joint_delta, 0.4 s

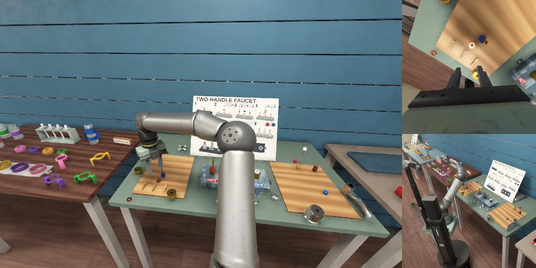R joints -125 -42 -107 89 -39 84 25, 544 -78 120, -9 1 -100, -4 -100 0, 38. Torso joints 377. Base. Camera 4 94 594, 68 -54 -49, -62 -79 0

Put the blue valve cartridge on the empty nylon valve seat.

R453442452380461536467494 B500500500
